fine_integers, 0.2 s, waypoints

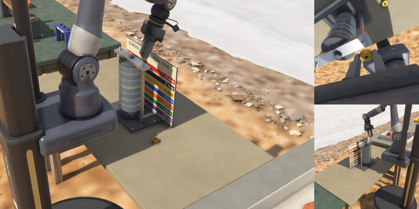R 373 59 351, -35 6 -93, -16 -99 -1, 29. Base. Camera -413 -1075 975, 51 67 -53, 81 -58 5
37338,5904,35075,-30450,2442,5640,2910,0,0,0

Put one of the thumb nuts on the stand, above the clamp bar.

37395,5962,33136,-30457,2442,5592,1971,0,-2,0
